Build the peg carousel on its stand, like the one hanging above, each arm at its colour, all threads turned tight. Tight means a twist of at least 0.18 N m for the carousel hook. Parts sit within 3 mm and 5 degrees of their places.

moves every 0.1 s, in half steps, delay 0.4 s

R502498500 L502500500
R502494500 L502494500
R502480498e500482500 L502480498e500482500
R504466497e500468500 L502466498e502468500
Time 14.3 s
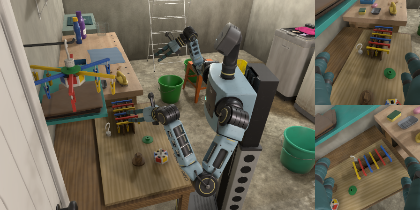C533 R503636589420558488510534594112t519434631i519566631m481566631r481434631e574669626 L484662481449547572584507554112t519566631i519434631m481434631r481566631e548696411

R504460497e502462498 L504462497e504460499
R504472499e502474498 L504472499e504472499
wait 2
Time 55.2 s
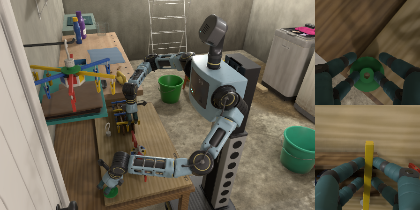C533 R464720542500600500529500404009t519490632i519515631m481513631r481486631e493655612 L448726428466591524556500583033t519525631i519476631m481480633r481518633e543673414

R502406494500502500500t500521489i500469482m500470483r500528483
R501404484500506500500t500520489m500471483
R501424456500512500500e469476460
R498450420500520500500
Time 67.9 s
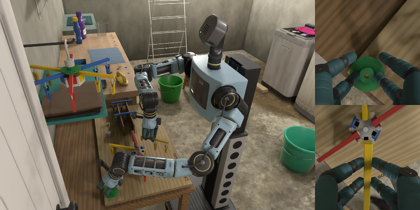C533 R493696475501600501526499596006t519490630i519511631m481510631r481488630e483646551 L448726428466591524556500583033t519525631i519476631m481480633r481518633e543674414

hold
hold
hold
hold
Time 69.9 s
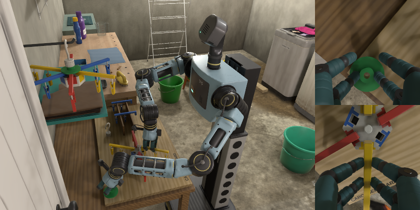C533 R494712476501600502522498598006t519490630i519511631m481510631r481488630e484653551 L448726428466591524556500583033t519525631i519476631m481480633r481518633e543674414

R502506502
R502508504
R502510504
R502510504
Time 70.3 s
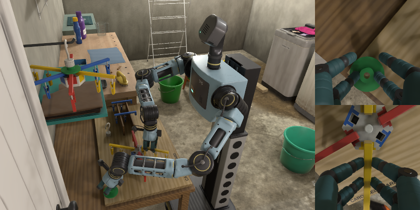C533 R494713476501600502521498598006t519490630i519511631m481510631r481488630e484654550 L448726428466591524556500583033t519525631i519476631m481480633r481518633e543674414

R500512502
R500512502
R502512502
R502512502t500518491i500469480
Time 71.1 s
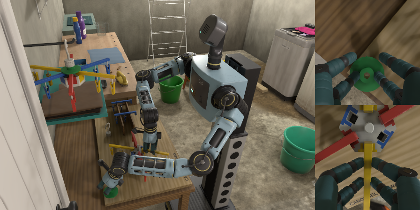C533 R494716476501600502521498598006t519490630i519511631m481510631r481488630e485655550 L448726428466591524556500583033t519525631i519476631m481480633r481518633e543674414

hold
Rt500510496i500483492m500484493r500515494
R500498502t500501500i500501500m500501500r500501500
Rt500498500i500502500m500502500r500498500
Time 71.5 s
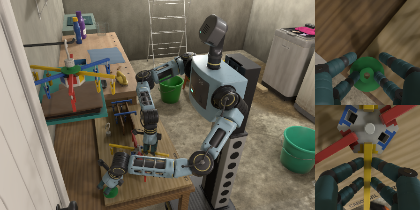C533 R494718476501600502521498598005t519490630i519511630m481510631r481488630e485656550 L448726428466591524556500583033t519525631i519476631m481480633r481518633e543674414

R500494502t500496500i500504500m500504500r500496500
R502484504t500489500i500510500m500511500r500489500
R502470506500502500500t500487500i500513500m500513500r500487500
R497448518500512500500t500491500i500509500m500510500r500491500
R487432535500528500500r500496500
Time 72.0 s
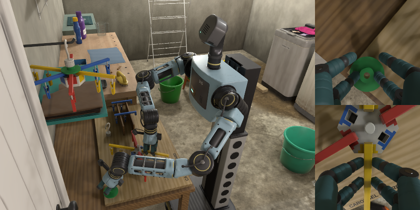C533 R494718475501600502521498598010t519488631i519514631m481513631r481486631e485656550 L448726428466591524556500583033t519525631i519476631m481480633r481518633e543674414

R473436568500556500500e475472568
R461452599500582500500
R448474629500606500500
R443488644500620500500
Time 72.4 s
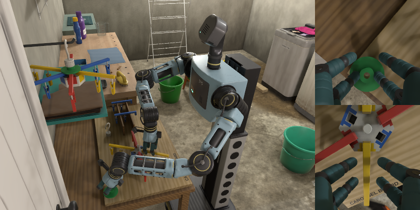C533 R494714476501600502523498597033t519476631i519524631m481524631r481475631e484654551 L448726428466591524556500583033t519525631i519476631m481480633r481518633e543674414

R440498654500628500500
R440500656502630500500
R440500658502630500500
R440500656502630500500
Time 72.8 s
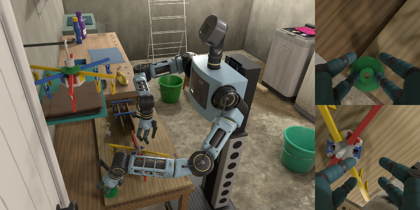C533 R488705490501600501560499580034t519475631i519525631m481526631r481475631e480651566 L448726428466591524556500583033t519525631i519476631m481480633r481518633e543673414

R440500656502630500500
R440502656502632500500e563480621
R440502656502632500500e568474609
R440508654502628500500
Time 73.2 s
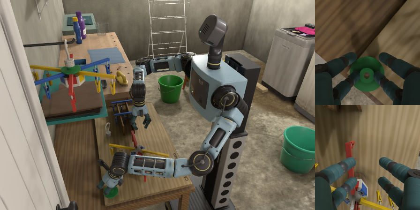C533 R477704515501600499598499519035t519475631i519525631m481526631r481475631e483652592 L448726428466591524556500583033t519525631i519476631m481480633r481518633e543673414

R446518640502616500500
R455530619502600500500
R470534586502572500500
R482530553502546500500
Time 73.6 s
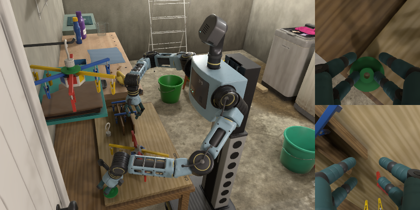C533 R466705544500600498578499438035t519475631i519525631m481526631r481475631e496648618 L447726428466591524556500583033t519525631i519476631m481480633r481518633e543673414

R492518525
R497506510502508500500
hold
hold
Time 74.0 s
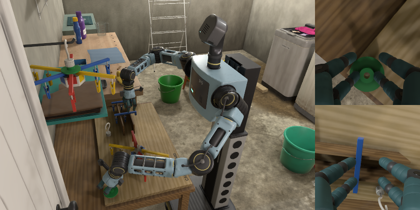C533 R459709562500600499537499407035t519475631i519525631m481526631r481475631e503647625 L448726428466591524556500583033t519525631i519476631m481480633r481518633e543673414

hold
hold
hold
R502500496
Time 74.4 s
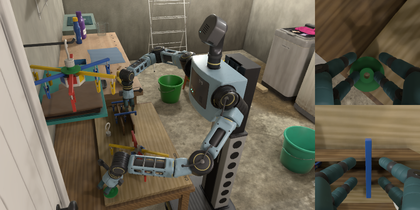C533 R457711566500600500528500404035t519475631i519525631m481526631r481475631e504647626 L447726428466591524556500583033t519525631i519476631m481480633r481518633e543673414

hold
hold
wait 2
R504506498t500504500i500496500m500495500r500505500
R504514498
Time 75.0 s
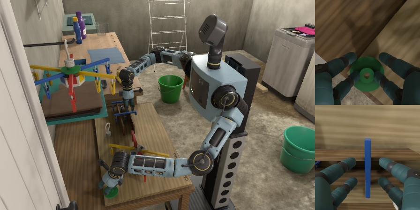C533 R457711565500600500529500404035t519475631i519525631m481526631r481475631e504647626 L447726428466591524556500583033t519525631i519476631m481480633r481518633e543673414

R502530498500502500500t500504500i500496500m500495500r500505500
R502540500t500504500i500496500m500495500r500505500
R502540500t500504500i500496500m500495500r500505500
R502532500t500504500i500496500m500495500r500505500
Rt500504500i500496500m500495500r500505500
Rt500504500i500496500m500495500r500505500
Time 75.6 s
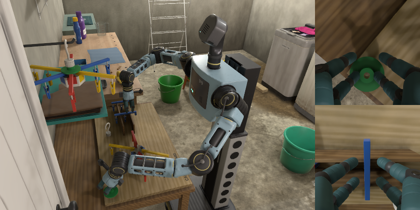C533 R457714565500600500528500404026t519479631i519522631m481521631r481480631e503648625 L448726428466591524556500583033t519525631i519476631m481480633r481518633e543673414

Rt500504500i500496500m500495500r500505500
Rt500504500i500496500m500495500r500505500
Rt500504501i500496501m500499500r500501500
Rt500504500i500496500
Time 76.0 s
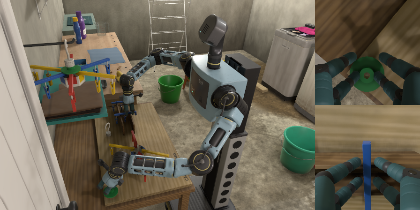C533 R457719565500600500528500404018t519484631i519518631m481516631r481485631e503650625 L447726428466591524556500583033t519525631i519476631m481480633r481518633e543673414

R502494500t500503498i500494497m500491496r500509496
R502482500t500511494i500482491m500478490r500521490
R504458496500504502500t500518490i500472483m500469482r500530482
R507428490500510502500t500519490i500471483m500468481r500531481
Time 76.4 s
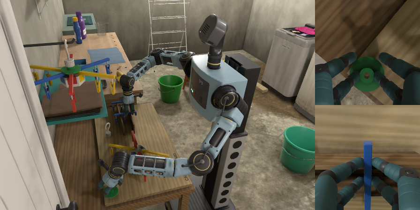C533 R457720565500600500528500404010t519488632i519514632m481513632r481487632e503650625 L448726428466591524556500583033t519525631i519476631m481480633r481518633e543673414

R514408471500528500500m500469481r500531481
R524404448500552500500
R536420418500580498500e457492461
R546446393500606500500t500517491
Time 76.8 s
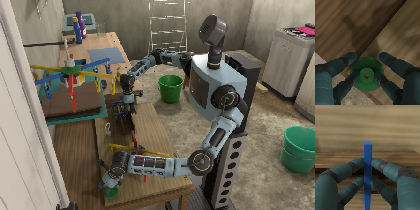C533 R457716565500600500527500404006t519490630i519512630m481511631r481489631e504648625 L447726428466591524556500583033t519525631i519476631m481480633r481518633e543673414

R553470378500624500500
R556488370500634500500
R558496368500636500500
R558498368498636500500
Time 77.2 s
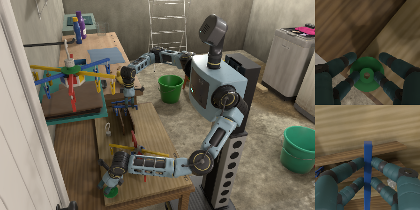C533 R461702558500600500502500400006t519490630i519512630m481511631r481489631e501647623 L448726428466591524556500583033t519525631i519476631m481480633r481518633e543673414

R560498368498636500500e450524384
R558498368498636500500e459520379
R558504368498636500500
R558512368498636502500
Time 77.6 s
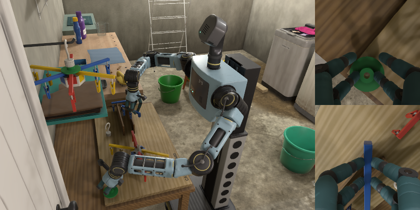C533 R469699536499600501434500425006t519490630i519512630m481511631r481489631e490650609 L447726428466591524556500583033t519525631i519476631m481480633r481518633e543674414

R555530378498628502500
R550554391500614502500
R540564417498590500500
R526560446498560500500
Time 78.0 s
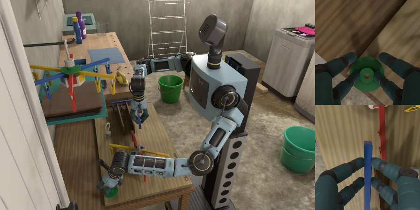C533 R478699514500600501400500493006t519490630i519512630m481511631r481489631e482654589 L447726428466591524556500583033t519525631i519476631m481480633r481518633e543673414

R514542473498534500500
hold
hold
R502502502
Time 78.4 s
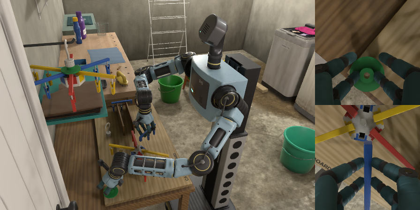C533 R487706495500600502418499557006t519490630i519512630m481511631r481489631e482660570 L448726428466591524556500583033t519525631i519476631m481480633r481518633e543673414

hold
hold
hold
hold
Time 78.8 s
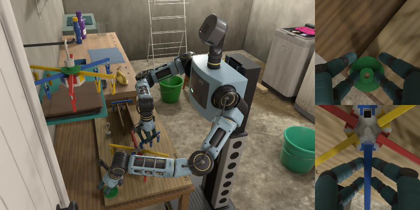C533 R489711491501600501428500569006t519490630i519512630m481511631r481489631e484663566 L448726428466591524556500583033t519525631i519476631m481480633r481518633e543673414

R500500506
hold
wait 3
R504498502500500502500
R506500502502498502500
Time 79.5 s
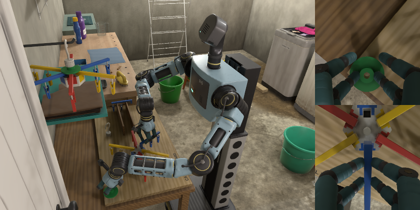C533 R488711491501600501428500569006t519490630i519512630m481511631r481489631e484664567 L448726428466591524556500583033t519525631i519476631m481480633r481518633e543673414

hold
R504502502e496492496
R504504502
R502506502
R502506502
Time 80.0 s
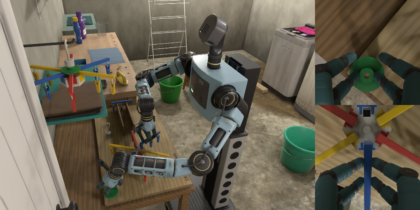C533 R489711491500600501427499569006t519490630i519512630m481511631r481489631e484664567 L448726428466591524556500583033t519525631i519476631m481480633r481518633e543673414

hold
R502506502
R502508502
R502512502
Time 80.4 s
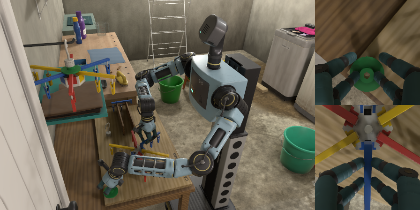C533 R489712491500600502427499568006t519490630i519512630m481511631r481489631e484663567 L448726428466591524556500583033t519525631i519476631m481480633r481518633e543673414

R502514502
R502514502
R502512502
R502512502
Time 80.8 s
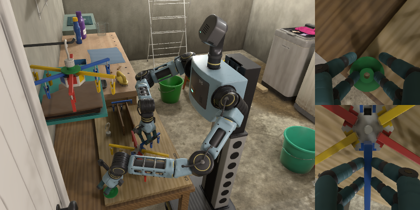C533 R489713491500600502427499568006t519490630i519512630m481511631r481489631e484663567 L448726428466591524556500583033t519525631i519476631m481480633r481518633e543673414

R502512502
R502510502
hold
hold
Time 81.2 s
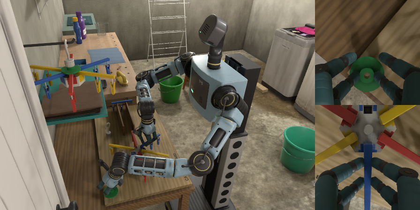C533 R489716491500600502427499568006t519490630i519512630m481511631r481489631e484664567 L448726428466591524556500583033t519525631i519476631m481480633r481518633e543673414

hold
Rt500513494i500478488m500476487r500524487
R502498502t500504499i500492497m500491497r500509497
R502496502t500499500i500501500m500501500r500499500
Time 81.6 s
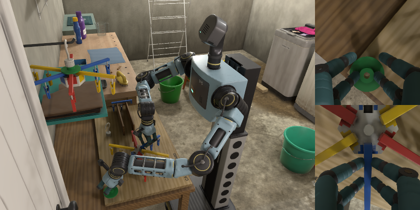C533 R489718491500600502427499568006t519490630i519512630m481511631r481489631e484665567 L448726428466591524556500583033t519525631i519476631m481480633r481518633e543673414

R502494502t500497500i500503500m500503500r500497500
R502486502t500495500i500505500m500505500r500495500
R500476506500496500500t500486500i500513500m500514499r500486499
R494460522500486500500t500488500i500511500m500512499r500488499
R485452543500472502500t500492501r500492500
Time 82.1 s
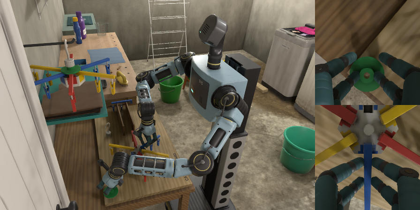C533 R489717491500600502427499568010t519488630i519514631m481513632r481487631e484665567 L448726428466591524556500583033t519525631i519476631m481480633r481518633e543673414

R470458578500448500500m500503500
R458474611500426500500
R450488637500406500500
R445496652500396500500e521464650
